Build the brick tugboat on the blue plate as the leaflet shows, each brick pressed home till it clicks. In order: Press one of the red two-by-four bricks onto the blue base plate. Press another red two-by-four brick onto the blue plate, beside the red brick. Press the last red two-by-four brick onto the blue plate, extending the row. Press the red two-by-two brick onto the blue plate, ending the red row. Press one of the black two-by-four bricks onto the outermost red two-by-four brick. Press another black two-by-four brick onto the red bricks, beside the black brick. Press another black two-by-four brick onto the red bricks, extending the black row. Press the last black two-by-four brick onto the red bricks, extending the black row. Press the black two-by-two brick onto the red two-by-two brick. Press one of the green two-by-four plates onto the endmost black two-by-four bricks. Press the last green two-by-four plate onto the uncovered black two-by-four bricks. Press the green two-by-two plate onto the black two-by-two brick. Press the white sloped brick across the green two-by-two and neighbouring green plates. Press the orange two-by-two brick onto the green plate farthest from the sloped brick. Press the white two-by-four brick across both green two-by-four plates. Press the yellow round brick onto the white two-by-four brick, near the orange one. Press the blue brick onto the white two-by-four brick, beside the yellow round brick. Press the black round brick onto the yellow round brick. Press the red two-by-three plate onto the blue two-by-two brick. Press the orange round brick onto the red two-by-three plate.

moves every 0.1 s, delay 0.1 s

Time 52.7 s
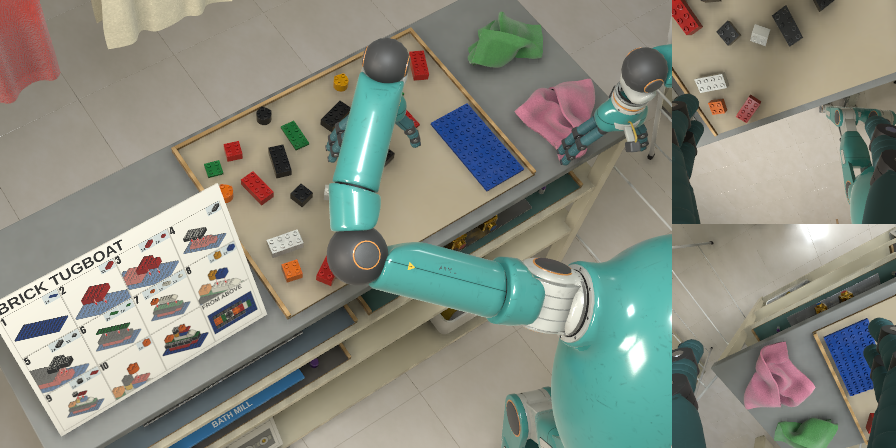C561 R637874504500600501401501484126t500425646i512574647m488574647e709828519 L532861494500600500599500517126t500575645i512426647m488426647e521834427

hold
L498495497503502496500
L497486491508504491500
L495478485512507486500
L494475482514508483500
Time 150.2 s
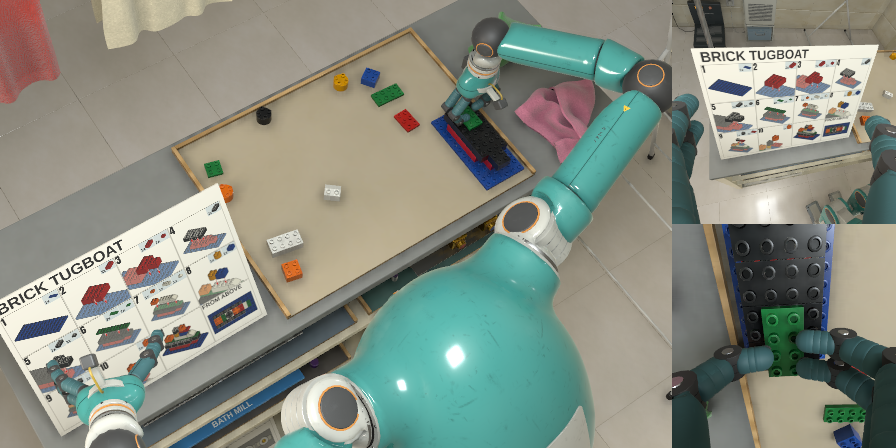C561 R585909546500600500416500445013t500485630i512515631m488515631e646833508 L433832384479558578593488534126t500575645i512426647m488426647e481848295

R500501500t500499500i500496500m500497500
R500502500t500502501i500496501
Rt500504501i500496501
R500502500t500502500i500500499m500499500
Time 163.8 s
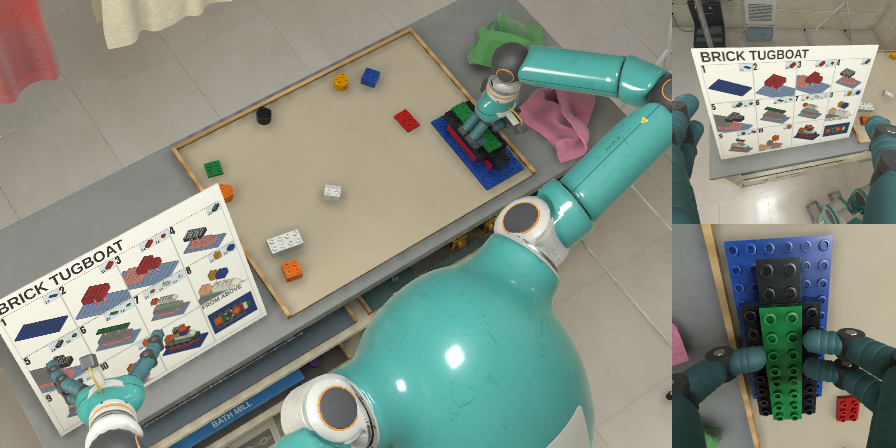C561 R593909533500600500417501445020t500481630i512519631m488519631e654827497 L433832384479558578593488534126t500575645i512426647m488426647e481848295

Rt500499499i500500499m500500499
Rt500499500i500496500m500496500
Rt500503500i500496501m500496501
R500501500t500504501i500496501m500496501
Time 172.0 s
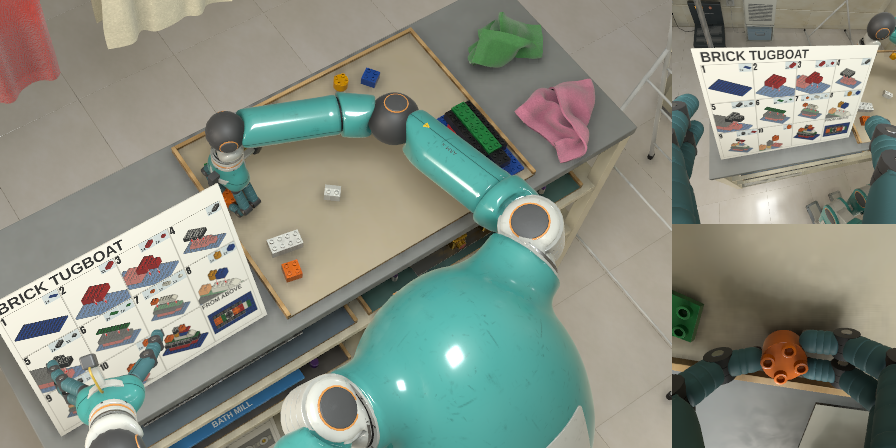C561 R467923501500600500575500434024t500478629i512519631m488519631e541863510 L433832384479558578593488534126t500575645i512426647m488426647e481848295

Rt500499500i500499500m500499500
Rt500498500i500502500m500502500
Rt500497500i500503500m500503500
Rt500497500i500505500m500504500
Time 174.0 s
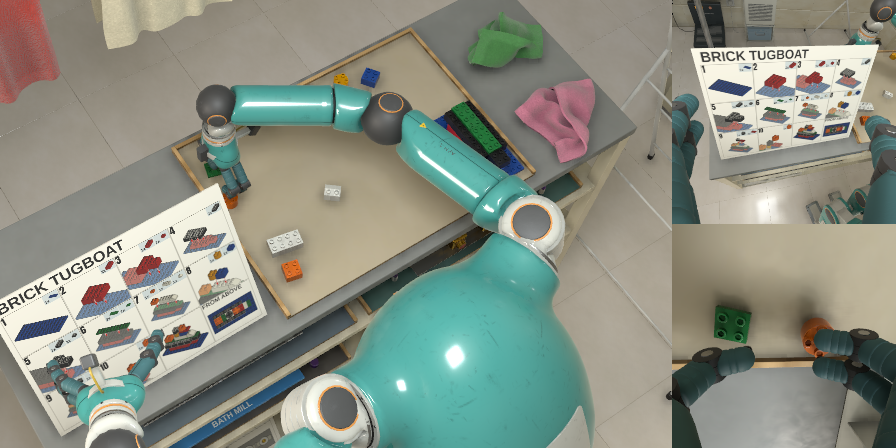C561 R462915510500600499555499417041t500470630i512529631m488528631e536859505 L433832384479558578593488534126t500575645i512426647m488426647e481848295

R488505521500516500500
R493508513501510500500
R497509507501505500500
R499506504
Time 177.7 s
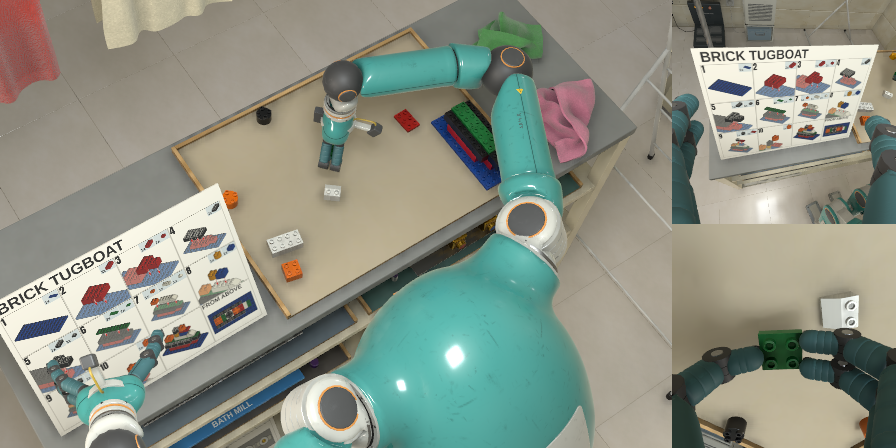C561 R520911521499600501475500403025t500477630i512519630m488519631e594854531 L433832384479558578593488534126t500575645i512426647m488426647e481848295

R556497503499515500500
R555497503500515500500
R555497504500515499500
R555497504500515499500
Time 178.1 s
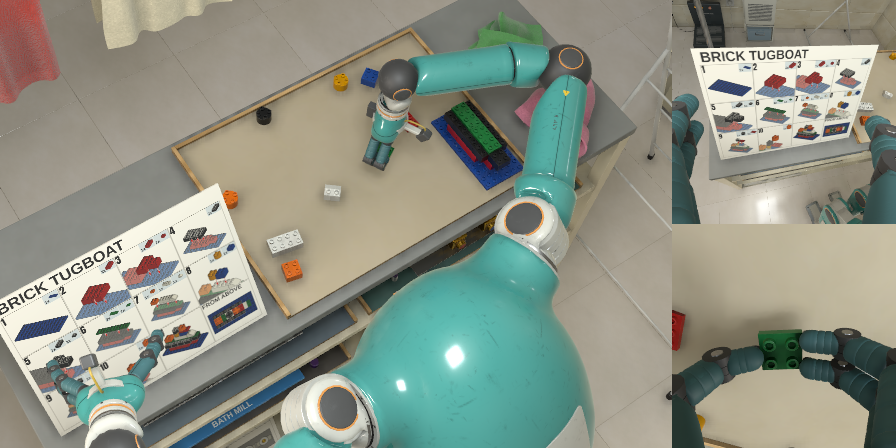C561 R544909521499600500454500411025t500477630i512519630m488519631e619848527 L433832384479558578593488534126t500575645i512426647m488426647e481848295

R556497504500515499500
R555497503499515500500
R555497504499515500500
R555497504500514499500
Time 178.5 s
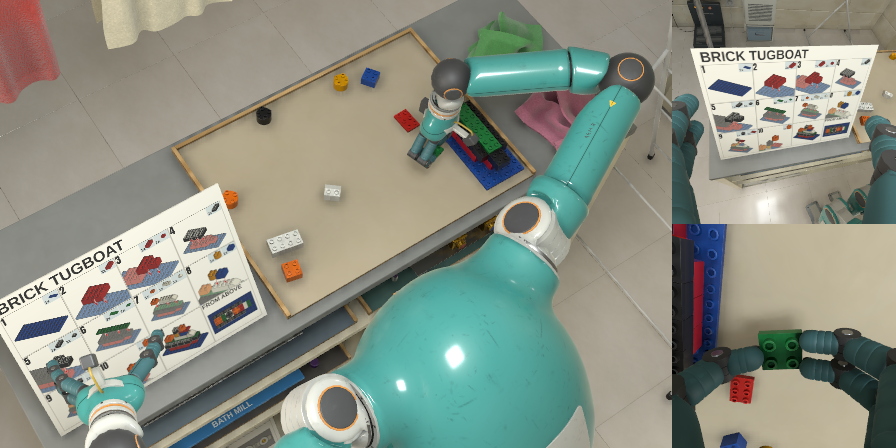C561 R571908522499600500433500426025t500477630i512519630m488519631e646833508 L433832384479558578593488534126t500575645i512426647m488426647e481848295

R552497504500513499500e535473454
R548498503500513500500e527480457
R540500503500511500500
R531502502500508499500
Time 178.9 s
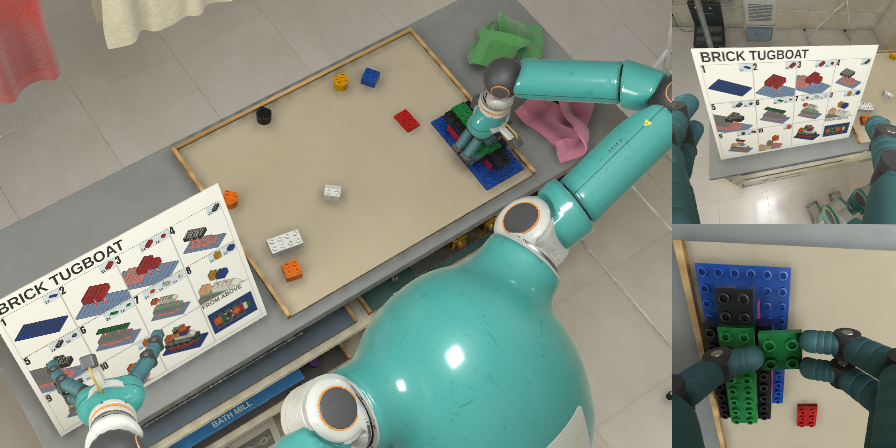C561 R590906522499600500421500439025t500477630i512519630m488519631e655825493 L433832384479558578593488534126t500575645i512426647m488426647e481848295

R520505501500505499500
R511507501
hold
hold
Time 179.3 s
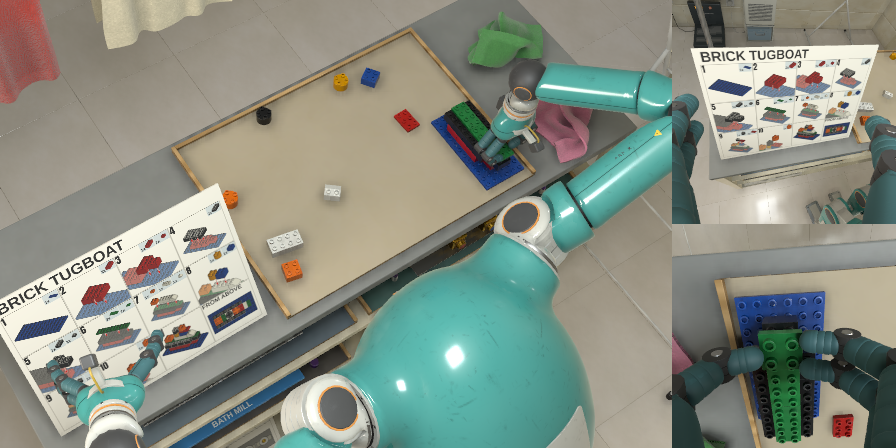C561 R600909522500600500416500446025t500477630i512519630m488519631e658821486 L433832384479558578593488534126t500575645i512426647m488426647e481848295

hold
R499505500500499500500
R498510501
R498509501500499500500
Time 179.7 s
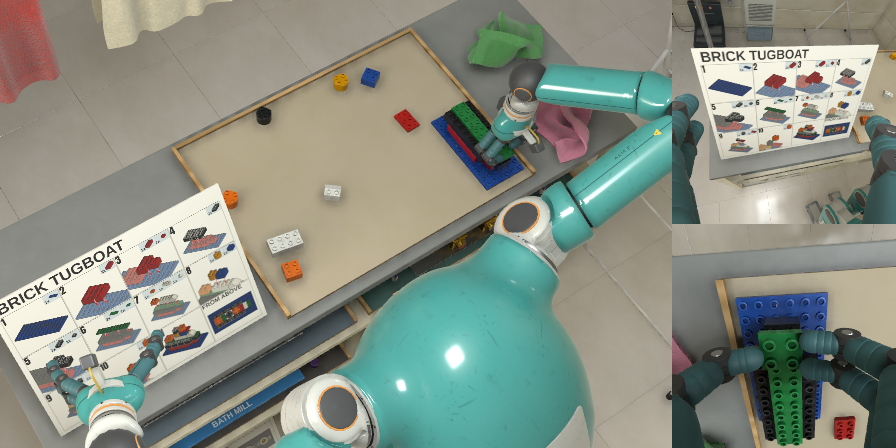C561 R600909522500600500416500445025t500477630i512519630m488519631e658821486 L433832384479558578593488534126t500575645i512426647m488426647e481848295

R499505502
R500503501
R500503500t500507497m500493497
hold
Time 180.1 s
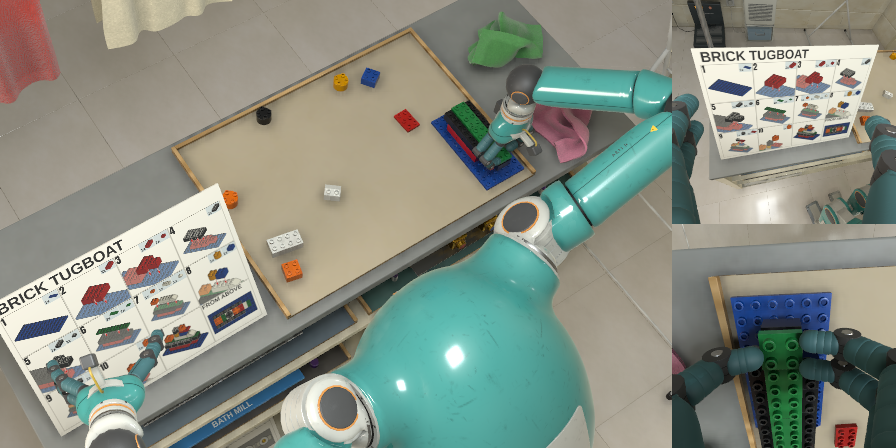C561 R599912523500600500417500444025t500477630i512519630m488519631e657822488 L433832384479558578593488534126t500575645i512426647m488426647e481848295

hold
R500504500
R500507500
R500509500
R500509500
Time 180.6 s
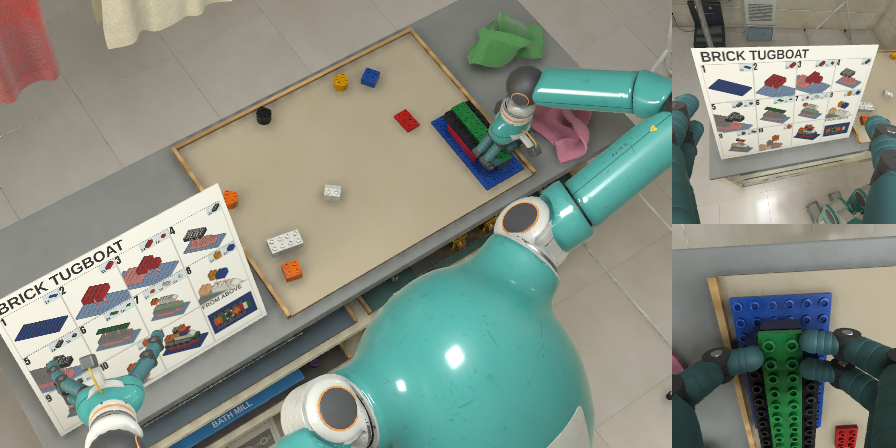C561 R599913523500600501417501444025t500476630i512519630m488519630e657822488 L433832384479558578593488534126t500575645i512426647m488426647e481848295

R500508500
hold
hold
R501503500t500504499i500498500m500497500
R501498500t500500501i500500501m500499500
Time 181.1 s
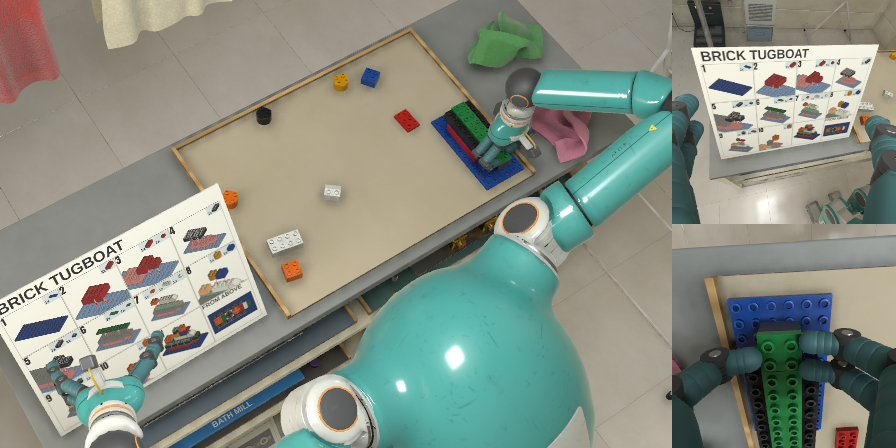C561 R599914523500600501417501444026t500476629i512518629m488518630e657822489 L433832383479558578593488534126t500575645i512426647m488426647e481848295

Rt500498500i500501500m500501500
R500499500t500496500i500503500m500503500
Rt500495500i500504500m500504500
Rt500499500i500505500m500506500
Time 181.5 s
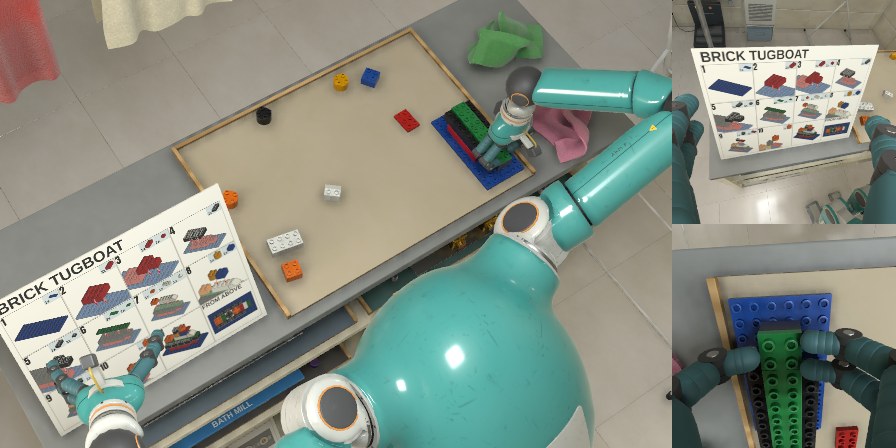C561 R599913523500600501417500444030t500473630i512520630m488520630e657822488 L433832384479558578593488534126t500575645i512426647m488426647e481848295

Ri500504500
hold
R499498500499499500500t500499500i500504501m500503501
R494491498499495500500t500497500i500505501m500504501
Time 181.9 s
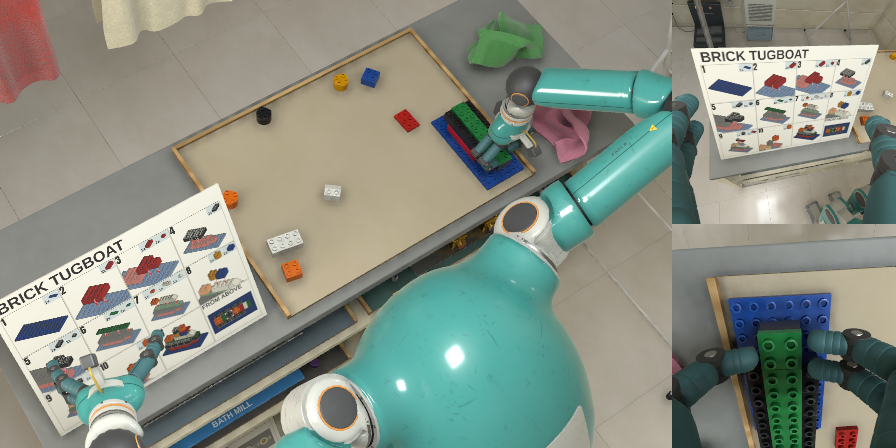C561 R599913523500600500417500444035t500473629i512524630m488525630e657822488 L433832384479558578593488534126t500575645i512426647m488426647e481848295

R487484497500490500500m500504500
R477487494500481500500
R469495492500473500500i500501500
R465501491500469500500
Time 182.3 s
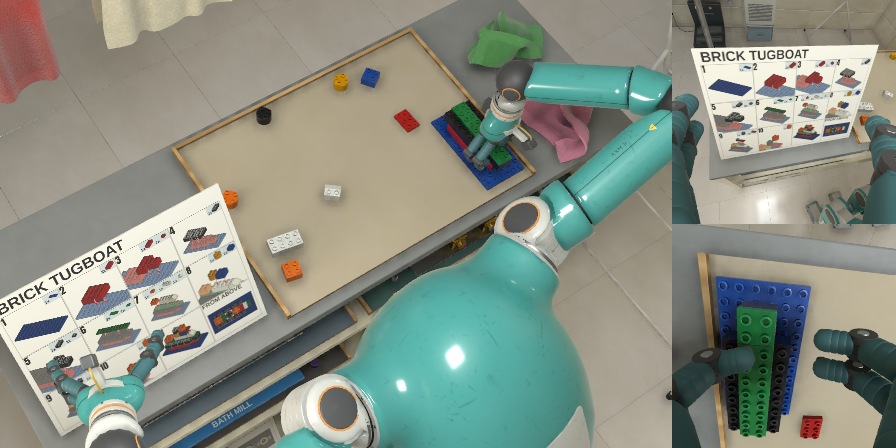C561 R592908521500600500430500428042t500470629i512529631m488529630e656823491 L433832384479558578593488534126t500575645i512426647m488426647e481848295

R464502491500469500500
R463503491500469500500
R464503491500469500500
R464504492500468500500
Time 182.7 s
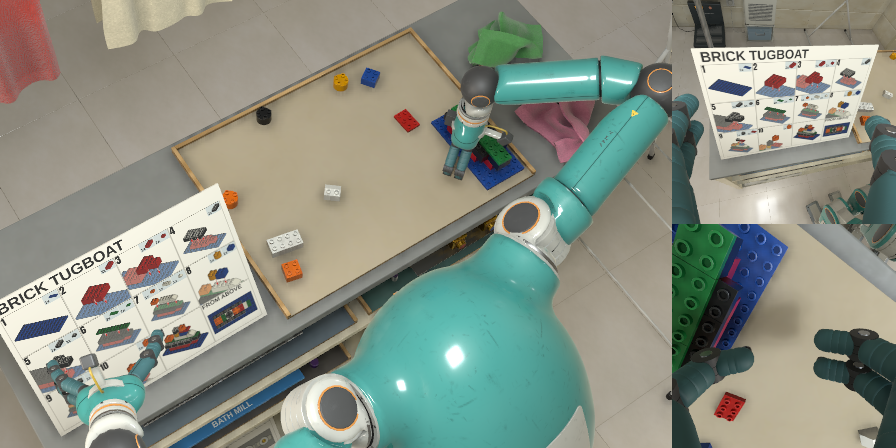C561 R576909518500600500470500405042t500470629i512529631m488529630e649830505 L433832384479559578593488534126t500575645i512426647m488426647e481848295

R464504491500468500500
R464504491500469501500
R464503491500469501500e465518523
R464503491500469500500e462515521
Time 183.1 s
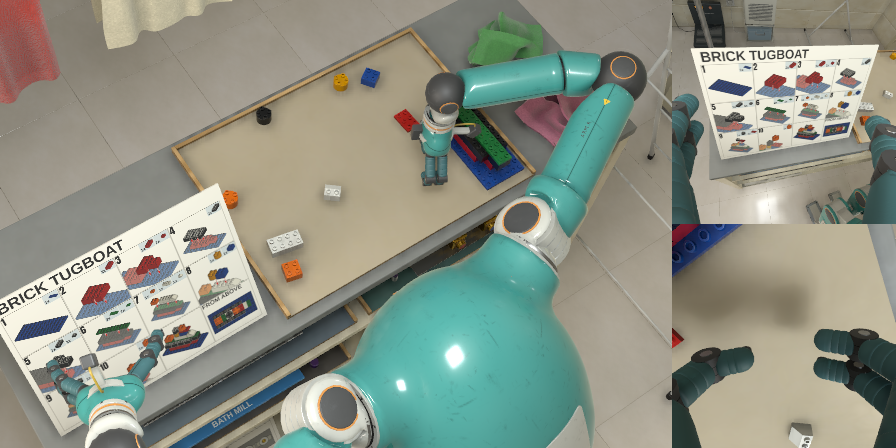C561 R559911515500600500523500403042t500470629i512529631m488529630e633842520 L433832384479559578593488534126t500575645i512426647m488426647e481848295

R463503491500468500500e460516519
R464504491500469500500
R465503491500469501500
R464503491500469501500
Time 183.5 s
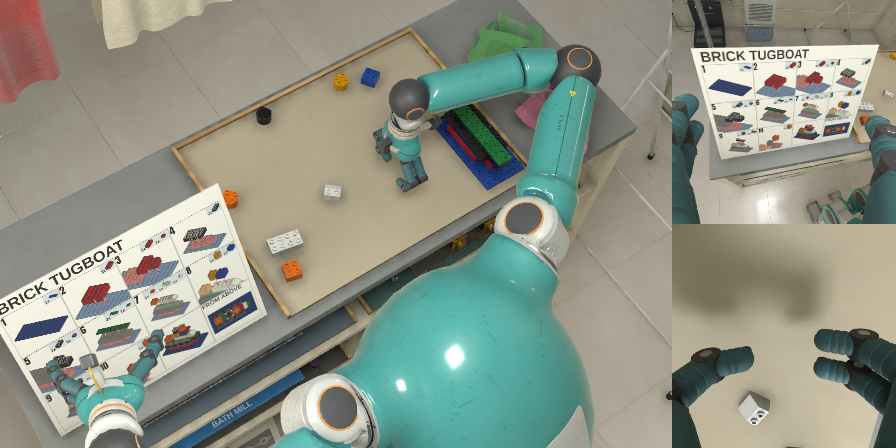C561 R545912512500600499560499420042t500470629i512529631m488529630e620847527 L433832384479559578593488534126t500575645i512426647m488426647e481848295

R464503491501469500500
R464504491501469500500
R464504491500469501500
R467504491500471500500
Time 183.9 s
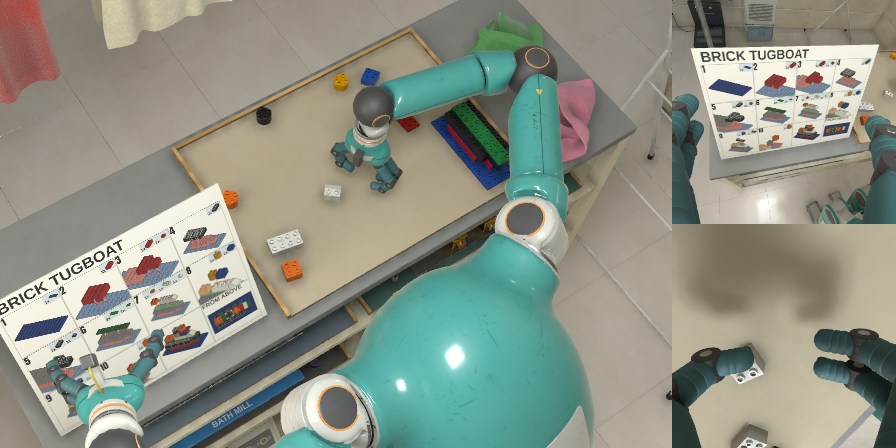C561 R527914508500600500592500461042t500470629i512529631m488529630e598855531 L433832384479559578593488534126t500575645i512426647m488426647e481848295

R471503493500474500500
R478503495500481501500
R486504496500488501500
R494503498
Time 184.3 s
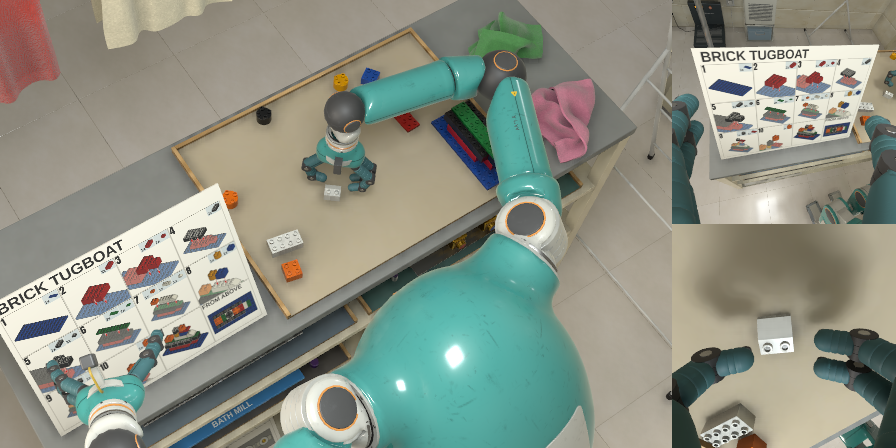C561 R518915506500600500599500488042t500470629i512529631m488529630e589858531 L433832384479559578593488534126t500575645i512426647m488426647e481848295

R498501500500498500500
R500500500
hold
R500501500
R498506501e499499500
